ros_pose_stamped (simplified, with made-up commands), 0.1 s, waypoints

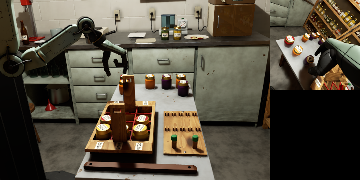R 377 280 157, 2 -3 -100, 73 69 0, 37, tips 19 17 149, 19 95 150, 8 53 90, -13 49 79. Base. Camera 952 -715 531, -40 83 -38, 91 42 -5
pose: {position: {x: 0.3774, y: 0.2796, z: 0.1566}, orientation: {x: 0.396, y: 0.918, z: -0.010, w: 0.018}}
gripper: {position: 0.0374}
thumb: {thumb_x: 0.0194, thumb_y: 0.0173, thumb_z: 0.1488}
index: {index_x: 0.0194, index_y: 0.0949, index_z: 0.1502}
middle: {middle_x: 0.0080, middle_y: 0.0527, middle_z: 0.0895}
ring: {ring_x: -0.0133, ring_y: 0.0487, ring_z: 0.0793}
base: {forward: 0.0000, left: 0.0000, turn_left: 0.000}

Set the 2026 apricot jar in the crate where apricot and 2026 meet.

pose: {position: {x: 0.3650, y: 0.3491, z: 0.1432}, orientation: {x: 0.408, y: 0.913, z: -0.005, w: 0.011}}
thumb: {thumb_x: 0.0196, thumb_y: 0.0178, thumb_z: 0.1488}
index: {index_x: 0.0194, index_y: 0.0951, index_z: 0.1502}
middle: {middle_x: 0.0080, middle_y: 0.0526, middle_z: 0.0884}
ring: {ring_x: -0.0133, ring_y: 0.0487, ring_z: 0.0794}
